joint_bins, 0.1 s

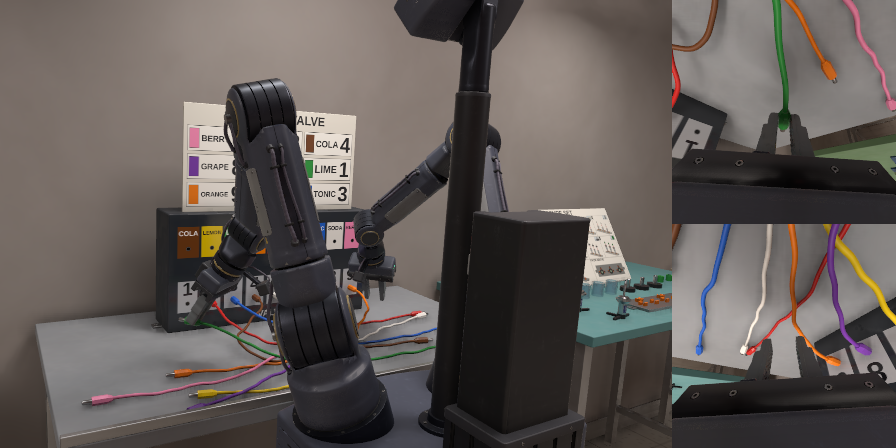R joints -23 29 -9 112 -64 49 109, 489 -213 91, 36 -39 -85, 74 67 0, 29. L joints -30 16 -24 124 -66 40 98, 435 276 105, 38 36 -85, -68 74 1, 14. Torso joints 502. Base. Camera -673 622 475, 85 -51 -14, -51 -86 5

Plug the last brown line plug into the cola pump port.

125 128 126 131 132 134 141 67 133 131 131 122 132 120 108 0 128 128 128 128
